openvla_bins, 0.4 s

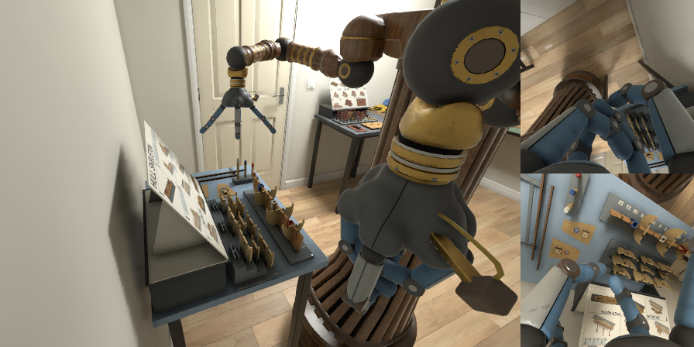R -91 -158 1004, -2 95 30, 8 30 -95, 12, tips 0 -16 178, 145 0 159, 0 15 178, -141 0 162. L 149 154 329, -3 87 49, -73 31 -61, 4, tips 0 16 166, -25 0 113, -1 -7 177, 15 0 151. Base. Camera 645, 4 -87 -49

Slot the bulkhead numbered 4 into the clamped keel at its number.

134 183 81 140 177 159 4 128 130 127 127 128 129 128 127 127 128 128 128 128 128 128 128 128 128 6 128 128 129 128 128 128 128 128 128 128 128 128 128 128 128
